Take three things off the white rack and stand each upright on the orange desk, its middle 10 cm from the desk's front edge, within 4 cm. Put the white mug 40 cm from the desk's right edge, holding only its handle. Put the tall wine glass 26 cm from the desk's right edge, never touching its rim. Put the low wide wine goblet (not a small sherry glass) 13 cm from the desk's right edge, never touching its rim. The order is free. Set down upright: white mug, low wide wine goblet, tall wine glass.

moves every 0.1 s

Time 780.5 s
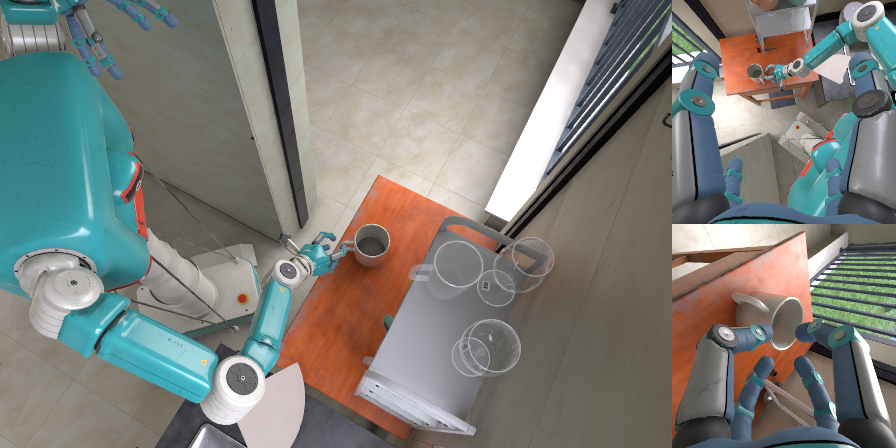C569 R495798350555563555582448478032t500478623i523500623m500523623r477500623e452727261 L426639371549580465501460408126t500573623i573500623m500427623r427500623e370623451

R506445497505505499500t500487500i513500500m500513500r487500500e503469487
R506446497505505499500t500479500i521500500m500521500r479500500e502469488
R505446497504505499500t500475500i526500500m500526500r474500500
R505446497504505500500t500473500i529500500m500528500r471500500
R506445497504505500500t500477500i527500500m500527500r473500500
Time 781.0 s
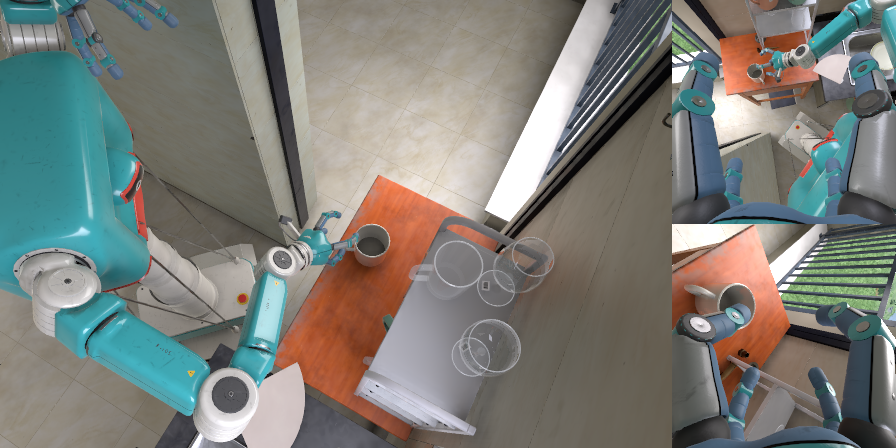C569 R499769348561558554579449465084t500450624i548500624m500548624r452500624e452710254 L426639371549580465501460408126t500573623i573500623m500427623r427500623e370623451

R505446496504506499500e498469492
R505445496504506499500t500490499e497468494 Le500500500
R505447496504505499500e496469495
R505447495505506499500
R505446494505506499500t500499500
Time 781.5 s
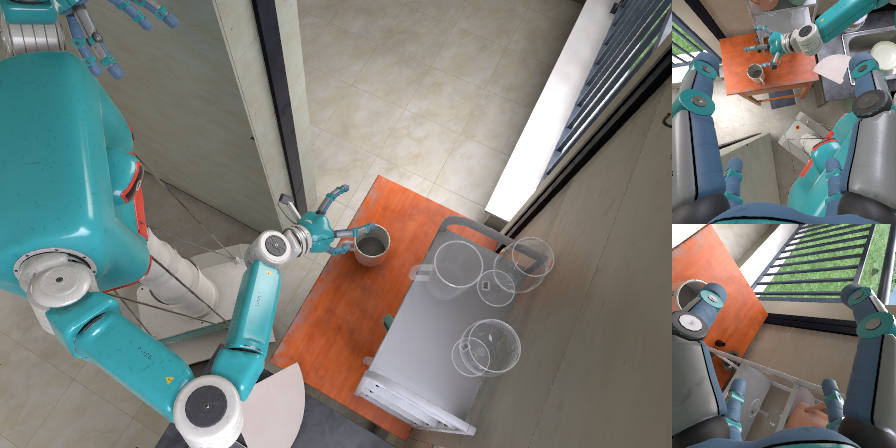C569 R502740346568553551574451453120t500433623i566500623m500566624r434500623e450694250 L426639371549580465501460408126t500573623i573500623m500427623r427500623e370623451

R506446491506507499500
R505447488506508499500e489475492
R505449485507509499500e487476491
R505448482508510499500t500501500
R504451478508510499500
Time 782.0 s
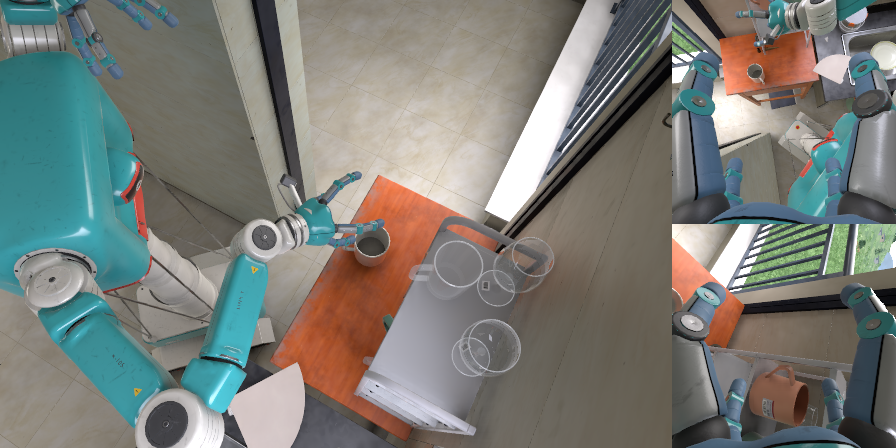C569 R506712339576545546564457436120t500433623i566500623m500566624r434500623e444681245 L426639371549580465501460408126t500573623i573500623m500427623r427500623e370624451

R504452475508511499500
R504454472509513499500
R504456470510513498500
R504458466511514498500
R505460463511514499500e480489488
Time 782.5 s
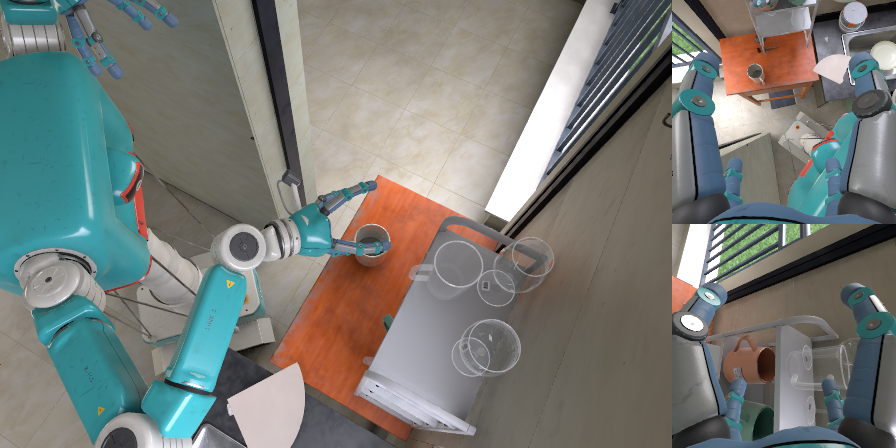C569 R508688323587536534546469417120t500434623i566500623m500566624r434500623e434675238 L426639371549580465501460408126t500573623i573500623m500427623r427500623e370624451

R507464461511515500500
R509467459510515500500
R512473457509514502500
R516478455509513504500
R520484454508513505500
